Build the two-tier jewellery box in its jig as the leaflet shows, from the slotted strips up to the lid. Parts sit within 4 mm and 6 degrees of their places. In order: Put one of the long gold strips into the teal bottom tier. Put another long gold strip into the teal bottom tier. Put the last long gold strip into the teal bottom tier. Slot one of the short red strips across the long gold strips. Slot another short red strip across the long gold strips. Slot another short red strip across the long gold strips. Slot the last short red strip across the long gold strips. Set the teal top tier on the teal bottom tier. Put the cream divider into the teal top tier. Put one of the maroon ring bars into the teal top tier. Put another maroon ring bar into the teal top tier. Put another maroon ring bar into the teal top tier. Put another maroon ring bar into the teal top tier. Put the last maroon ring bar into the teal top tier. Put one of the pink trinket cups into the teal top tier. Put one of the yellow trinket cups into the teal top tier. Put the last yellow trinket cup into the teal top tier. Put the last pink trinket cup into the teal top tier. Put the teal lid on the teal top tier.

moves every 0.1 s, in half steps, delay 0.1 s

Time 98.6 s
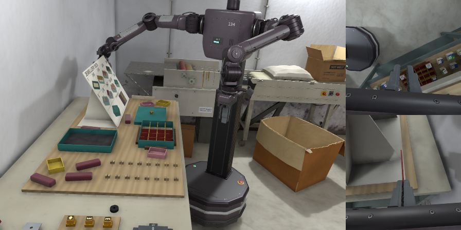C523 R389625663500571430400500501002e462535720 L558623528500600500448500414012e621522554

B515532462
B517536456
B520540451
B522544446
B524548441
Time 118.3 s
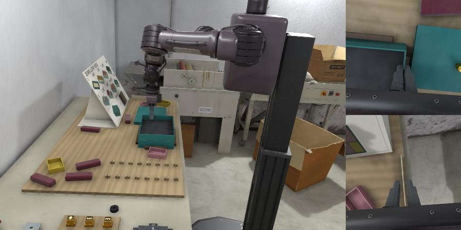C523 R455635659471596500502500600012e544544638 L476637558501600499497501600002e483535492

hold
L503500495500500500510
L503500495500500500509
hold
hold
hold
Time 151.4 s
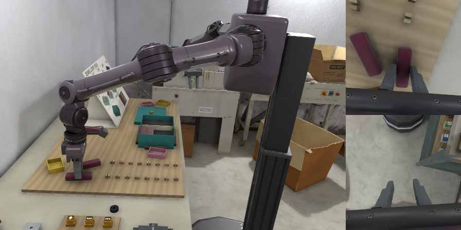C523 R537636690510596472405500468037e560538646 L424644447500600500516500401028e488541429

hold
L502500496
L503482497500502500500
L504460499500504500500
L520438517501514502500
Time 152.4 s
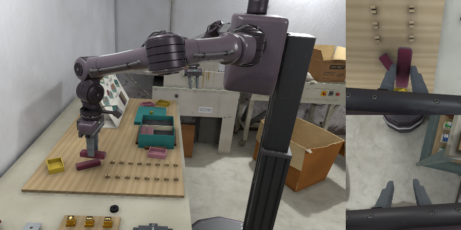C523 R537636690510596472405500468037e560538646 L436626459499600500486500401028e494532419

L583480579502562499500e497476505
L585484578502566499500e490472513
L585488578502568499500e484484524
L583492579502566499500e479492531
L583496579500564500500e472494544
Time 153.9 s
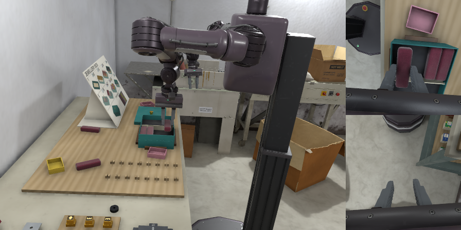C523 R537636690510596472405500468037e560537646 L496625518500600500400500497028e479528452

hold
hold
hold
hold
hold
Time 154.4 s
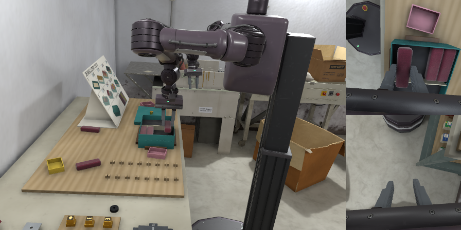C523 R537636690510596472405500468037e560537646 L496626518500600500400500497028e479529452

L500498497
hold
L500498497
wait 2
L499500498503500500500
L497502500504502502500
L502506499
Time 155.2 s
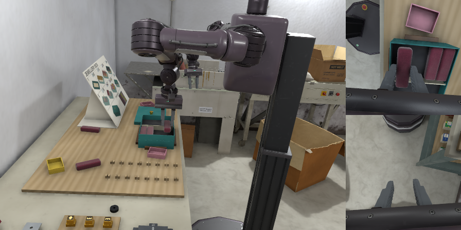C523 R537636690510596472405500468037e560537646 L496626518500600501400500497028e479528451

L503512497501500502500
L502528499
L502538499
L502530496
L502516493500500500510
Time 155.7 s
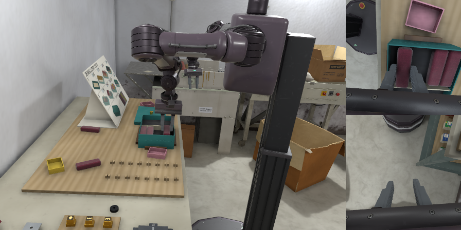C523 R537636690510596472405500468037e560537646 L496632518499600502400499498028e479532452

L501506494500500500504
hold
L502502499
hold
hold
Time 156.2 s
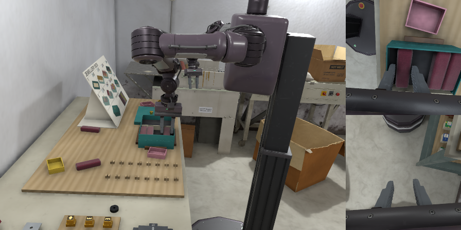C523 R537636690510596472405500468037e560537646 L496634518499600502400499498032e479534452

hold
hold
L502498496
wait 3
L500476497
L497452490500504500500
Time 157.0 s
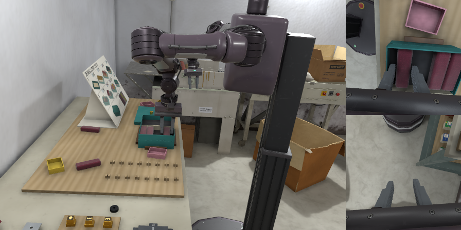C523 R537636690510596472405500468037e560537646 L496634518499600502400499498032e479534452

L479442465500514500500
L459444438500522500506e521454428
L444456419500530500500e531460412
L434470411500536500500e538474414
L426482411500540500500e540482426
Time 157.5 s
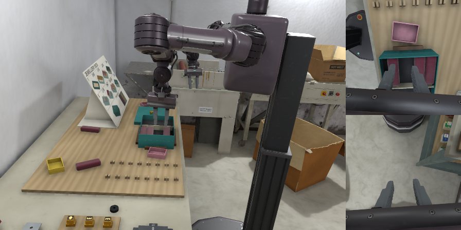C523 R537636690510595472405500468037e560537646 L489621509499600502401499511032e484524436

L423490416499544498500
L420498419497546500500
L417506421498546501500
L412514425498546501500
L409522430498546501500
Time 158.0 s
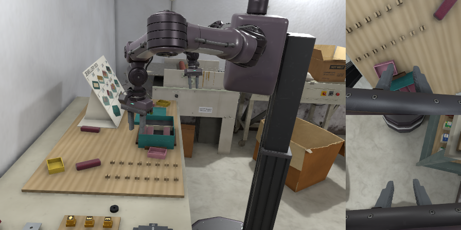C523 R537636690510596472405500468037e560538646 L465619483501600501415500553038e494522420

L406530440500544500500e484502521
L404536450500540503500e474504537
L406540461500534503500e469518544
L412544472498528501500e464536553
L429540483498518501500
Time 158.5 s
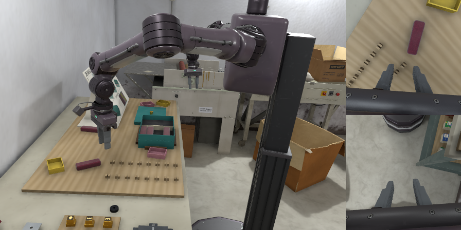C523 R537636690510596472405500468037e560538646 L438628468501600501441500581038e490524426

L450534492501508502500
L475522498
L494512499
L502504499
hold
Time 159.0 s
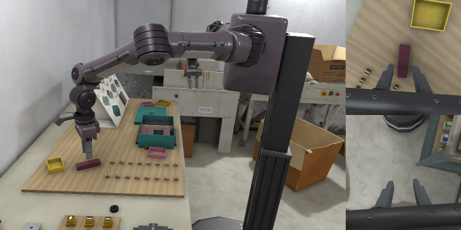C523 R537636690510596472405500468037e560537646 L426636465501600501448500586038e484530435

hold
hold
hold
L503514497498502501500
L503528497
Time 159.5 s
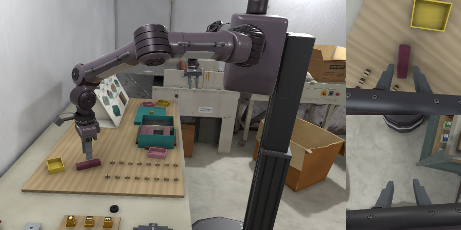C523 R537636690510596472405500468037e560537646 L426636465501600501448500586038e484530435

L503532497
L502528499
L502518499
L503508497500500500487
L503504497
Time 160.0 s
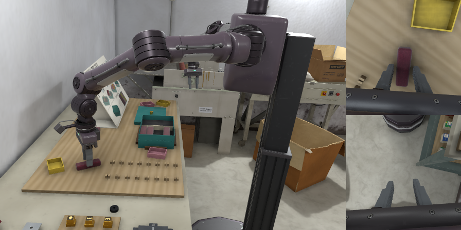C523 R537636690510596472405500468037e560537646 L426643466500600500449500586038e483534437

L503502497
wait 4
L503500497500500500496
hold
hold
hold
L503474497500498500500
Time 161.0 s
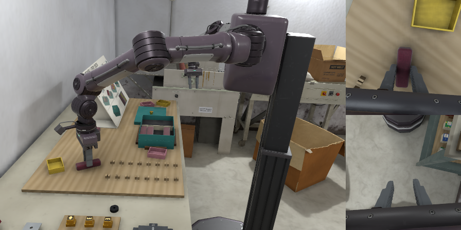C523 R537636690510596472405500468037e560537646 L426644466500600500449500586028e483535437

L508446504500494500500
L528426521500484500500
L553422539500472500500
L573434557500462500500e512472480
L587452568502456499500e508480488
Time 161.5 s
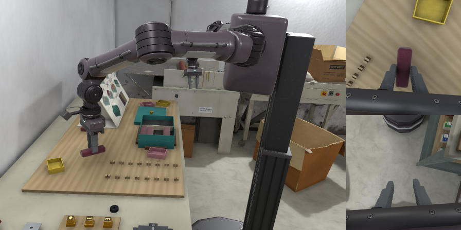C523 R537636690510596472405500468037e560537646 L432630471500600500439500579028e486528431

L592466574502452499500
L594478576500448497500
L595486577499448498500
L595492577500448500500e482492535
L595496577502448499500e480488542
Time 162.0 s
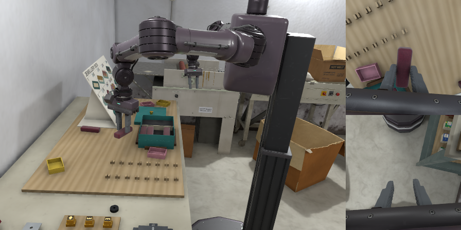C523 R537636690510596472405500468037e560538646 L457621492500600499410500543028e487526430

L595498577502452499500e478490558
L595506574500458500500e475492573
L587512568500466500500e476504574
L569518552502478499500e483516561
L546520534502488499500
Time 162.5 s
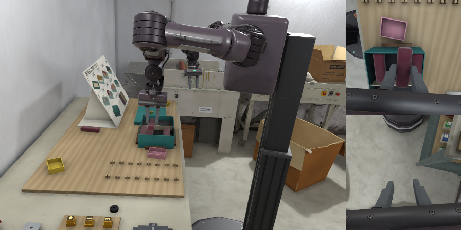C523 R537636690510596472405500468037e560537646 L480621511499600499400500506028e481524446

L524516516
L508512504
L500506497
hold
hold
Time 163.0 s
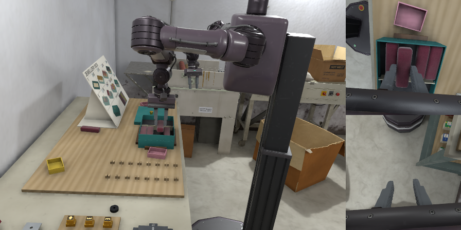C523 R537636690510596472405500468037e560537646 L488626518500600500400500497028e479527452

hold
L500498497503500500500
L502498496504500502500
L502504496
L502512496
L500520497
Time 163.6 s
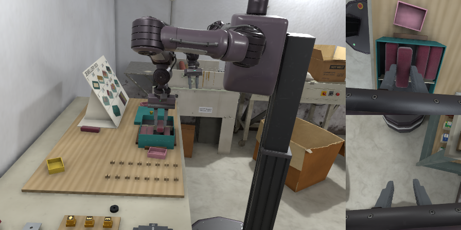C523 R537636690510596472405500468037e560537646 L488626518500600501400500497028e480527450

L502526499
L502522499
L503514497
L512506495
L519502495
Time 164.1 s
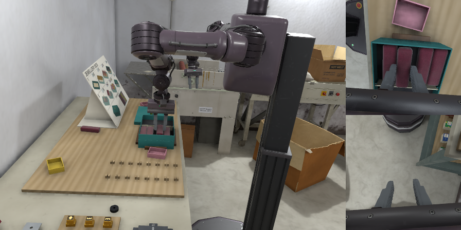C523 R537636690510596472405500468037e560537646 L488632518500600501400500498028e479531451

L519500495
L515500496500500500510
L510498497500500500504
L506498498
hold
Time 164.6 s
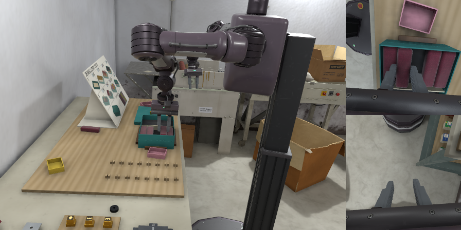C523 R537636690510596472405500468037e560537646 L492632518499600501400500497028e479531451

L503500497
hold
hold
hold
hold
L501474502502496499500
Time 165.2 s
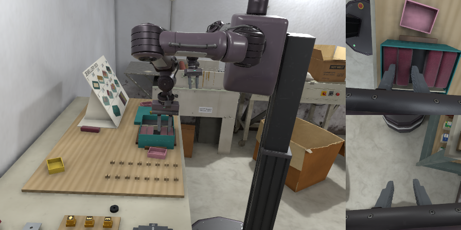C523 R537636690510596472405500468037e560537646 L493632518500600501400500497032e479531451

L498450510503488497505
L474454532506474498500e499478508
L444470554509460495500e497492521
L414492556513448494500e497508515
L395512543515442496500
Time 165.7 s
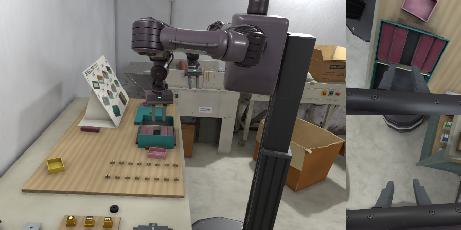C523 R537636690510596472405500468037e560537646 L484623527502600507404504473033e479528452

L385520530516436497500
L382522520519432498500
L379522514520430502500
L378520510518430506500e500532510
L377520508516434507500e499526521
